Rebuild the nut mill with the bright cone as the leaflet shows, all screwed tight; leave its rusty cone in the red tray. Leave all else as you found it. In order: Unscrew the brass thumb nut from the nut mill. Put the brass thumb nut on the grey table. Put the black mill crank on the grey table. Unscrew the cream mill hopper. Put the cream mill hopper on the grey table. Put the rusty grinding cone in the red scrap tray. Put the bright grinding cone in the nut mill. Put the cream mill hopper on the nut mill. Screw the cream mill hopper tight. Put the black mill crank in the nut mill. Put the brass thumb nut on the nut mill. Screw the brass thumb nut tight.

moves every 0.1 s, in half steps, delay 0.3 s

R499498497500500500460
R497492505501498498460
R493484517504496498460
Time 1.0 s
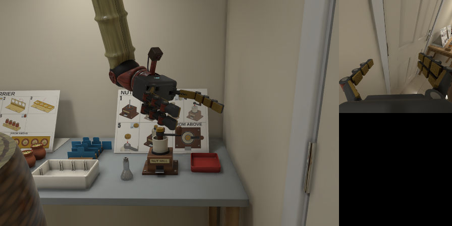C514 R517530369566525429428495431132e454417379

R489472538518496490500
R483460558538500482460
R480452571564508472460
R479452572583516464460
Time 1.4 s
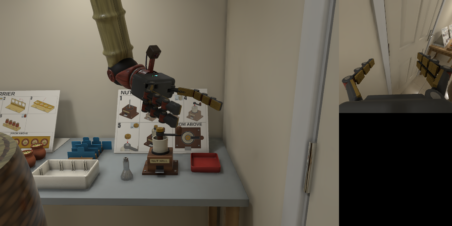C514 R516528374569526432430500429120e451415378

R480454571593526463460
R481456569597534465460
R483454570596542470460
R481456569593546475467
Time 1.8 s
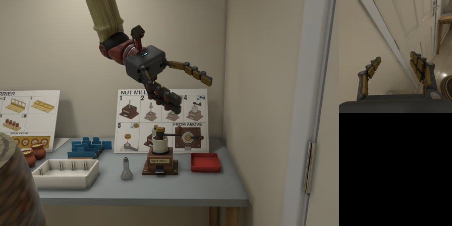C514 R511519389571543443430551451084e444403370

R481456569591552478500
R479456568590558483500
R480456571588564486500
R480456571583568490500
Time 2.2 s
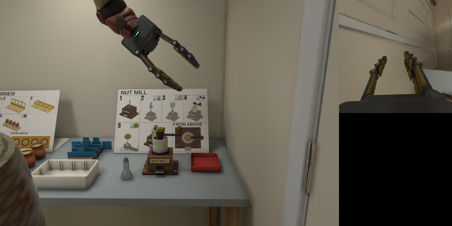C514 R508512402566560455437577509052e440396363

R481456569580574495500
R481456569575578499500
R480458571570582503500
R480458571565586507500
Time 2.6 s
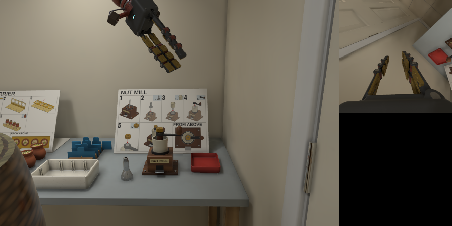C514 R504503417556577469466556576042e439390356

R480458571561590509500
R478460570556594513500
R478460570549596516500
R478460570542598520500
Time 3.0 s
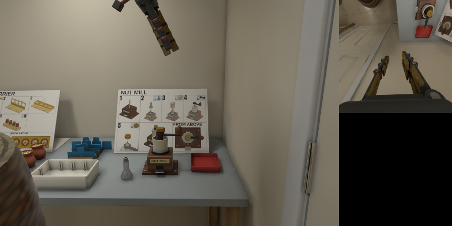C514 R499494432540590481521511597042e440388354

R480462571535600523500
R478464574530602527500
R477466576522590524500
R477468578515572522500
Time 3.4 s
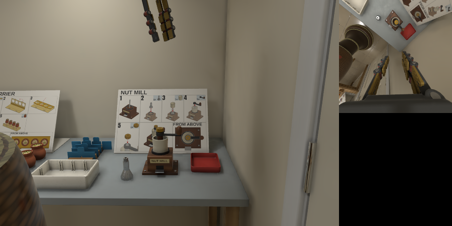C514 R495486448520598492579489561042e443390358

R478482567507546514500
R485498545503522509500
R492508519
R499502502
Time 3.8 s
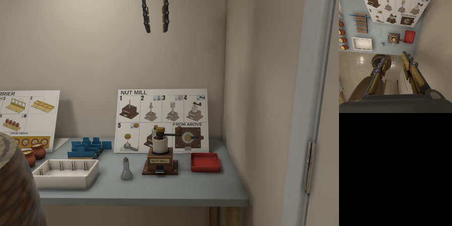C514 R490479465502600499600498505042e448396366

hold
hold
hold
hold
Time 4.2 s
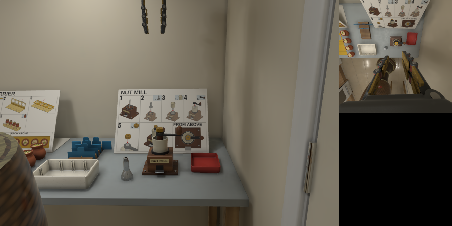C514 R489480469500600500600500500042e449400371

hold
hold
hold
hold
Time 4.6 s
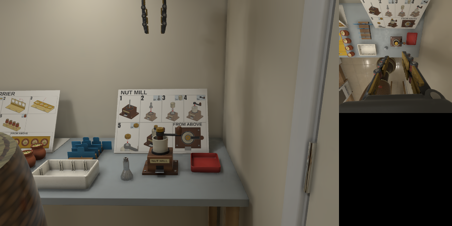C514 R489481469500600500600500500042e450400371

R501498496
R501506496e506520513
R501514496e506530513
R501524496e506542513
